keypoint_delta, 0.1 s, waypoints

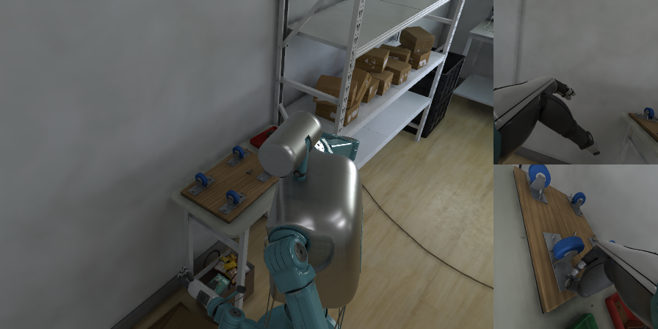R 145 1272 1579, 0 100 0, -100 0 2, 3, tips 16 34 123, 16 60 124, 6 45 63. L -152 1154 835, -12 47 88, 91 40 -9, 96, tips 15 12 123, 21 -106 124, 4 -106 125. Base. Camera 1316, 0 63 78, 100 0 0

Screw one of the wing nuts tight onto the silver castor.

R500500499495501502504501502t501506498i501494498m500499500 L500500500 B500499500
